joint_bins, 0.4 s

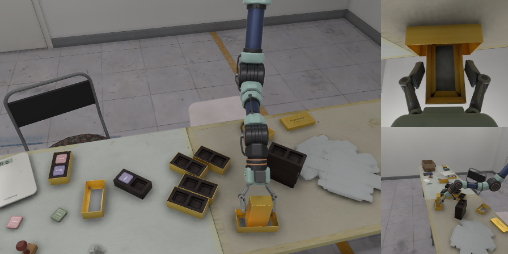R joints 17 20 74 6 -49 -8, 606 -164 71, 70 -13 -71, 18 98 0, 79. Torso joints 228. Base. Camera 1094 -487 946, -71 16 -69, 21 98 0

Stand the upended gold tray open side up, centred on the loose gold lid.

128 130 123 128 131 128 211 128 128 128 128
